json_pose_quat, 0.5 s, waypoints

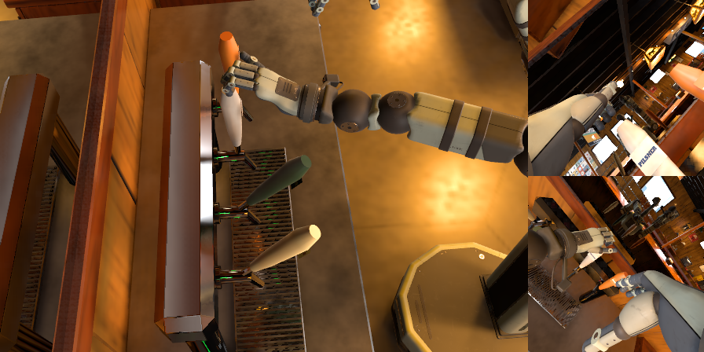R 542 -150 1520, 0 0 -100, 100 0 0, 81, tips 13 -10 103, 18 89 104, 3 90 105, -11 90 102. L 736 -60 1427, 81 -23 -54, -52 15 -84, 0, tips 54 -81 67, 19 -67 88, 4 -70 94, -11 -65 88. Camera 693 546 2136, 1 -52 -85, -100 6 -5
{"right": {"position": [0.542, -0.150, 1.520], "rotation": [0.000, -0.707, -0.707, 0.001], "gripper": 0.081, "thumb": [0.013, -0.010, 0.103], "index": [0.018, 0.089, 0.104], "middle": [0.003, 0.090, 0.105], "ring": [-0.011, 0.090, 0.102]}, "left": {"position": [0.736, -0.060, 1.427], "rotation": [0.288, -0.528, 0.701, -0.384], "gripper": 0.000, "thumb": [0.054, -0.081, 0.067], "index": [0.019, -0.067, 0.088], "middle": [0.004, -0.070, 0.094], "ring": [-0.011, -0.065, 0.088]}}

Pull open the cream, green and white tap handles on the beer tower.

{"right": {"position": [0.543, -0.151, 1.520]}, "left": {"position": [0.772, -0.080, 1.399], "rotation": [0.288, -0.528, 0.699, -0.387], "thumb": [0.054, -0.081, 0.066], "index": [0.019, -0.068, 0.088]}}
